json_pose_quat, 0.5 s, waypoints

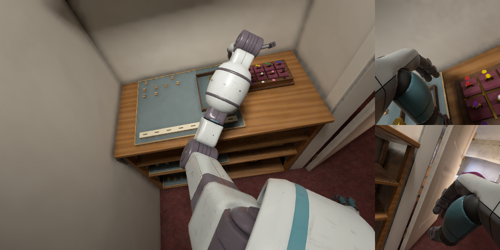R 428 -70 624, 56 13 -82, 83 -17 53, 30, tips 21 33 154, 30 83 155, 6 83 154. L 763 523 926, 6 4 -100, -70 -71 -7, 97, tips 22 -1 154, 33 -118 155, 9 -120 155. Base. Camera 61 249 1604, 38 40 -83, 51 -84 -18
{"right": {"position": [0.428, -0.070, 0.624], "rotation": [0.141, 0.719, 0.628, 0.263], "gripper": 0.030, "thumb": [0.021, 0.033, 0.154], "index": [0.030, 0.083, 0.155], "middle": [0.006, 0.083, 0.154]}, "left": {"position": [0.763, 0.523, 0.926], "rotation": [0.030, -0.924, 0.380, -0.020], "gripper": 0.097, "thumb": [0.022, -0.001, 0.154], "index": [0.033, -0.118, 0.155], "middle": [0.009, -0.120, 0.155]}, "base": [0.000, 0.000, 0.000]}

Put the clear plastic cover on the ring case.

{"right": {"position": [0.428, -0.070, 0.623]}, "left": {"position": [0.717, 0.571, 0.935], "rotation": [0.019, -0.977, 0.212, -0.010], "gripper": 0.060, "thumb": [0.021, -0.020, 0.153], "index": [0.034, -0.099, 0.155], "middle": [0.009, -0.098, 0.155]}}
